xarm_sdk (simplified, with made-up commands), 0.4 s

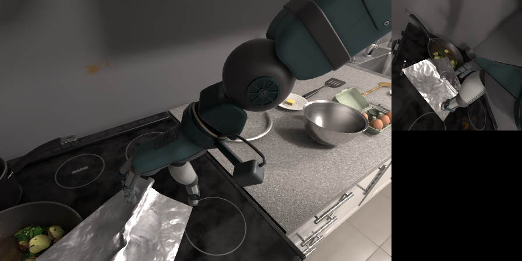R 452 572 213, 2 2 -100, 58 81 3, 83, tips 15 -2 124, 21 95 126, 4 95 125. Camera 235 643 518, 67 -42 -61, -52 -85 0
arm.set_servo_cartesian([451.8, 571.8, 212.8, 178.3, 0.1, 144.4])
arm.set_gripper_position(732)
arm.move_thumb(14.7, -2.2, 124.1)
arm.move_index(21.5, 95.5, 125.7)
arm.move_middle(4.0, 95.5, 125.1)

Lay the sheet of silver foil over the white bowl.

finish()
